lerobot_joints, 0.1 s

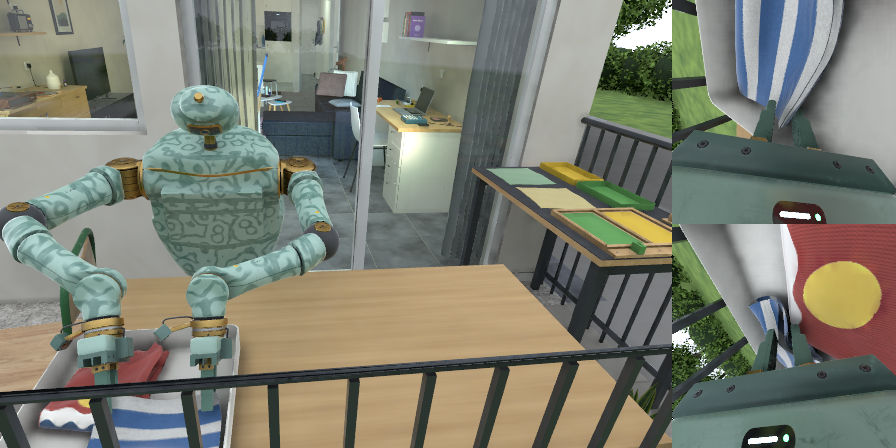R joints 107 30 -102 86 69 -58 -5, 731 -125 838, 67 16 -72, -73 0 -68, 21. L joints 96 12 -85 73 73 -86 0, 717 43 817, 58 0 -81, -81 1 -58, 23. Torso joints 175. Base. Camera 1296 179 1461, -89 14 -43, 13 99 4
{"right_j1.pos": 107.3, "right_j2.pos": 30.1, "right_j3.pos": -102.3, "right_j4.pos": 85.7, "right_j5.pos": 69.3, "right_j6.pos": -58.0, "right_j7.pos": -4.8, "right_grip.pos": 19, "left_j1.pos": 96.1, "left_j2.pos": 12.0, "left_j3.pos": -85.4, "left_j4.pos": 72.8, "left_j5.pos": 72.6, "left_j6.pos": -86.4, "left_j7.pos": 0.1, "left_grip.pos": 21, "t1.pos": 175.4, "forward.pos": 0.0, "left.pos": 0.0, "turn_left.pos": 0.0}

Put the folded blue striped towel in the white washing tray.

{"right_j1.pos": 107.7, "right_j2.pos": 30.5, "right_j3.pos": -102.3, "right_j4.pos": 86.7, "right_j5.pos": 70.4, "right_j6.pos": -58.8, "right_j7.pos": -4.6, "right_grip.pos": 22, "left_j1.pos": 96.2, "left_j2.pos": 12.3, "left_j3.pos": -85.2, "left_j4.pos": 73.3, "left_j5.pos": 74.5, "left_j6.pos": -87.7, "left_j7.pos": 0.3, "left_grip.pos": 21, "t1.pos": 175.4, "forward.pos": 0.0, "left.pos": 0.0, "turn_left.pos": 0.0}
